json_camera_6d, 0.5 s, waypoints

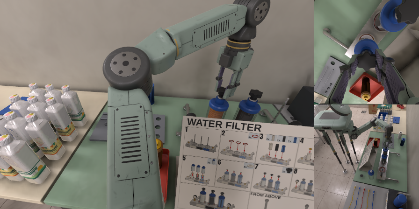R 244 -55 538, 0 79 61, 51 52 -69, 37. Base. Camera 545, 0 -79 -61
{"arm": {"position": [0.244, -0.055, 0.538], "rotation": [0.863, -0.309, 0.401, 0.506, 0.522, -0.686], "gripper": 0.037}, "base": [0.000, 0.000, 0.000]}

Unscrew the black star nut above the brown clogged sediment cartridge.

{"arm": {"position": [0.243, -0.054, 0.537], "rotation": [-0.163, -0.598, 0.784, 0.987, -0.101, 0.129], "gripper": 0.029}, "base": [0.000, 0.000, 0.000]}
